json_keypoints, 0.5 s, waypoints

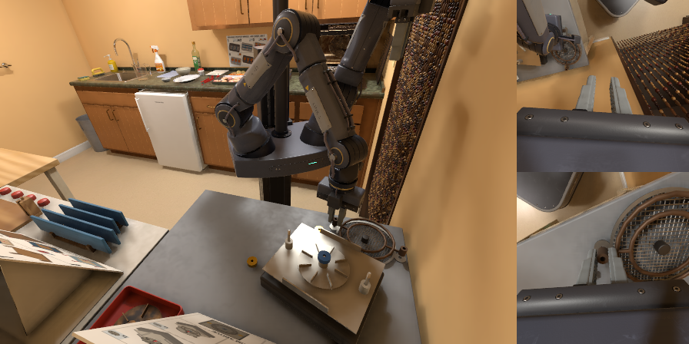R 453 11 34, 0 0 -100, 78 63 0, 15. L 363 160 442, 0 0 -100, -61 79 0, 20. Base. Camera 884 -286 539, -82 15 -56, 22 97 -6
{"right": {"points": [453.4, 11.1, 154.2, 439.5, -0.3, 34.2, 467.0, 21.9, 34.1]}, "left": {"points": [362.2, 159.9, 561.9, 350.6, 176.0, 441.9, 374.8, 144.7, 441.9]}, "base": [0.0, 0.0, 0.000]}

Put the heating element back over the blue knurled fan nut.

{"right": {"points": [462.6, -9.0, 255.0, 455.1, -15.3, 135.0, 470.6, -2.7, 135.1]}, "left": {"points": [361.4, 159.7, 562.2, 349.9, 176.0, 442.2, 374.1, 144.7, 442.1]}, "base": [0.1, 0.0, 0.000]}
